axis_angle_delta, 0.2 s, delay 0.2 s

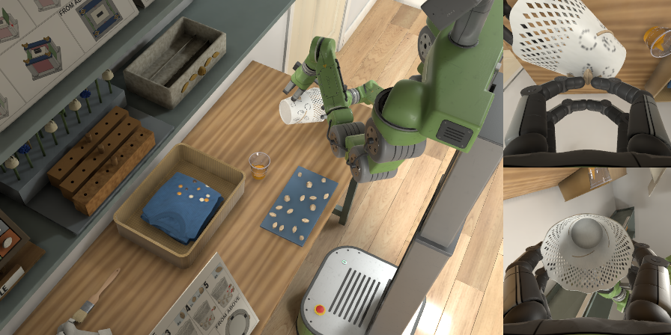R 437 -246 161, 57 81 14, -80 51 32, 112, tips 18 -65 147, 18 63 147, -18 64 147, -18 -62 147. L 501 -188 238, 33 -5 -94, 11 99 -2, 7, tips 18 12 132, 18 -11 131, -18 -6 129, -18 6 129. Base. Camera -22 1138 1606, 28 -55 -78, -87 -49 3

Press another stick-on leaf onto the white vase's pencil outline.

right position: 0.0 0.0 0.0; rotation: 0.82 -0.57 0.01 0.2; gripper: 9.7; thumb: -0.1 2.8 0.3; index: 0.1 -4.4 0.1; middle: 0.1 -4.0 0.1; ring: 0.1 3.7 0.1
left position: -0.1 -0.2 -0.7; rotation: -0.04 0.14 -0.99 0.8; gripper: 0.0; thumb: 0.0 -1.0 -0.6; index: 0.0 1.4 -0.8; middle: 0.0 1.0 -0.6; ring: 0.0 -1.0 -0.7
base: 0.0 0.0 0.0
